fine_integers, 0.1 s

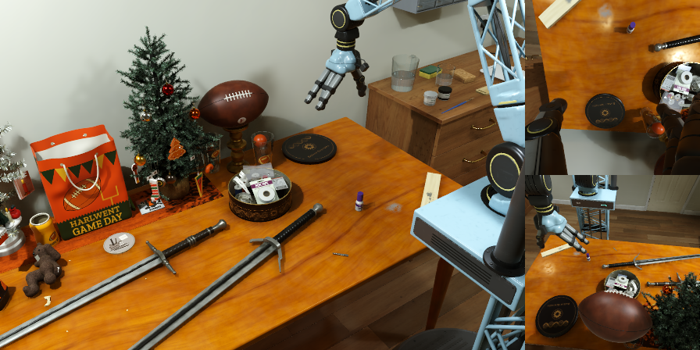R 730 7 333, 0 0 -100, -1 100 0, 152, tips 0 -89 176, 30 125 157, 0 87 179, -30 125 157. Camera -437 1012 1060, 71 -41 -57, -52 -85 -3
72968,744,33305,-206,31413,14,15230,0,-8913,17636,3034,12465,15709,0,8677,17855,-3034,12465,15709

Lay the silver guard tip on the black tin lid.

70392,2735,31490,-1166,31394,13,13435,0,-7813,17636,3034,12479,15697,0,7577,17855,-3034,12479,15697
